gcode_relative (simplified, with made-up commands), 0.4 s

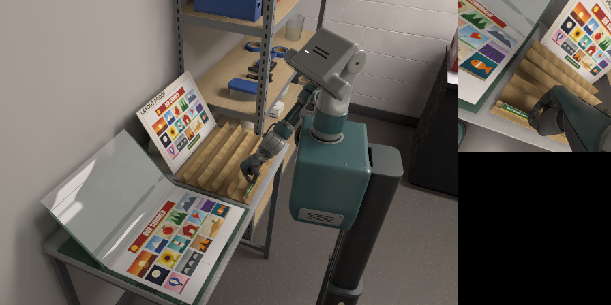R 261 -353 43, -19 3 -98, 93 -31 -19, 0, tips 15 42 123, 17 53 125, 7 44 69, -10 40 62, -21 39 56. Base. Camera 117 784 1084, 16 -77 -62, -97 -23 3

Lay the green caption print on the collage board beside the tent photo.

G91 G1 X14.7 Y71.6 Z17.1 A0.6 B3.5 C-0.1 S0.0
M100 (index) -0.8 1.4 0.9
M100 (middle) 0.0 0.1 -2.7
M100 (ring) 0.1 -0.1 -2.5
M100 (little) -0.9 1.1 -3.3
